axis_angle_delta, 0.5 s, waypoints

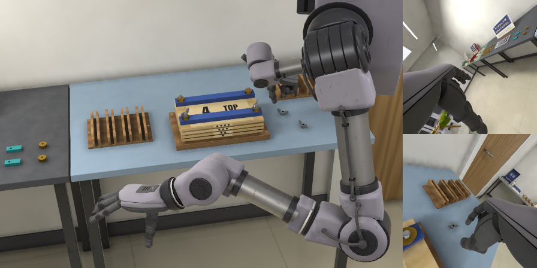R 187 -526 97, 1 -3 -100, -71 -70 1, 17, tips 15 24 125, 22 69 125, 5 44 74, -11 40 66, -27 37 59. L 433 342 310, 41 22 -89, -91 21 -36, 96, tips 15 12 123, 26 -105 124, 5 -106 125, -16 -106 122, -40 -102 103. Base. Camera 62 1276 1264, 17 -79 -59, -98 -19 -3

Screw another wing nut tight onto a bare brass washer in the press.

right position: -8.3 2.3 -4.9; rotation: 0.55 0.23 -0.80 3.9; thumb: 0.0 0.0 0.0; index: 0.0 0.0 0.0; middle: 0.0 0.0 0.0; ring: 0.0 0.0 -0.1; little: 0.0 0.0 0.0
left position: 0.0 0.0 0.0; rotation: 0.88 -0.17 0.44 0.1
